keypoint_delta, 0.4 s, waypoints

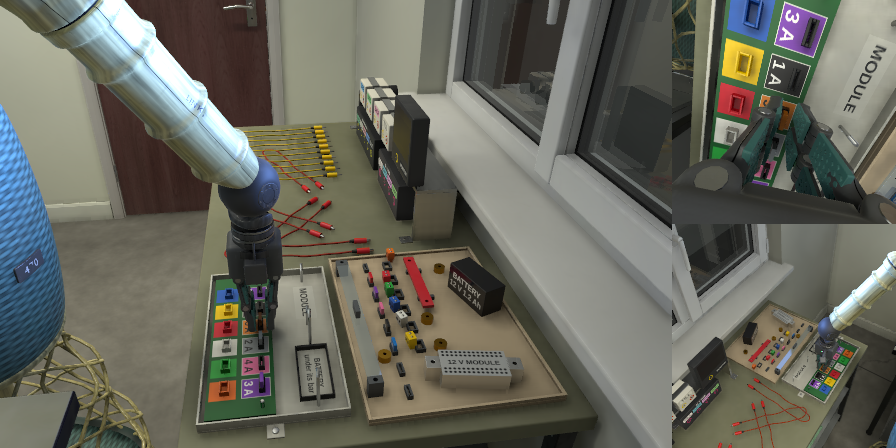R -121 578 681, 0 100 1, 99 0 14, 16. Base. Camera 620, 0 51 86, 100 0 0

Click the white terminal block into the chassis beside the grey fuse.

R502477500501500501501500501 B500500500
